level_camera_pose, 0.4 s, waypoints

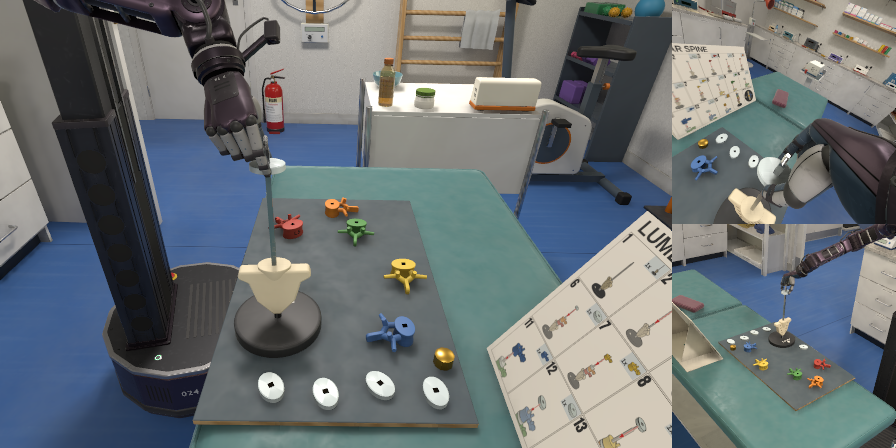R -87 221 505, 32 95 5, 13 0 -99, 20, tips 13 13 105, 12 55 106, 6 37 55, -8 36 48, -18 35 44. Base. Camera 525, 1 53 85, 100 -2 0
R478555376532595505513500401020t500500500i500500500m500500500r500500500l500500500 B500500500

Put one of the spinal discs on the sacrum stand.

R478577376532594505513500401006t501515497i503485496m500501499r499500499l500500499
